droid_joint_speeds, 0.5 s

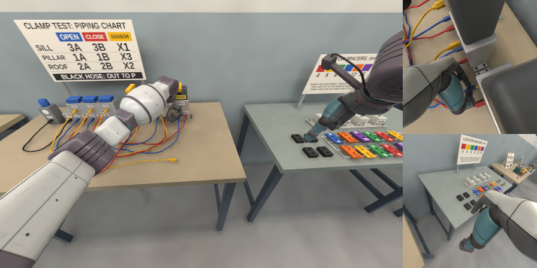R joints 126 83 -81 139 68 -104 114, 540 -393 258, 14 17 -98, 50 -86 -7, 60, tips 22 3 153, 21 113 154, 9 54 92. L joints 98 15 -58 55 51 -92 128, 982 85 32, 22 -55 -81, 2 -82 57, 0, tips 24 -42 133, 27 -70 136, 9 -56 80. Torso joints 421. Base. Head -4 40. Camera 227 -6 533, 76 -5 -64, -7 -100 0

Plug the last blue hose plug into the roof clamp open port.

[0.00, 0.00, 0.00, 0.00, 0.00, 0.00, 0.00, 0.49, 0.000, 0.000, 0.000, 0.000, 0.000, 0.000, 0.000, 0.000, 0.000, 0.00, -0.01, 0.00, -0.01, 0.00, 0.00, 0.00, 1.00, 0.000, -0.006, -0.002, 0.000, 0.004, -0.001, 0.000, 0.000, 0.000, 0.000, 0.000, 0.000, 0.000, 0.00, 0.00]
